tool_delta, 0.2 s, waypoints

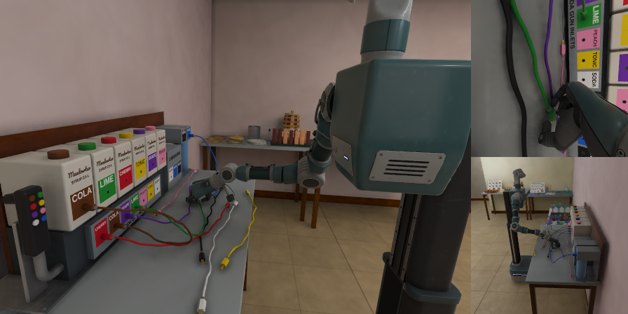R -155 468 1070, -26 77 59, -92 0 -40, 17, tips 17 24 107, 17 69 107, 7 44 74, -10 40 66, -21 39 59. Base. Camera 1290, 1 23 97, 100 -3 0

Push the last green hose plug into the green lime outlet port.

R500500500500500500499t500500500i500500501m500500500r500500500l500500500 B500500500
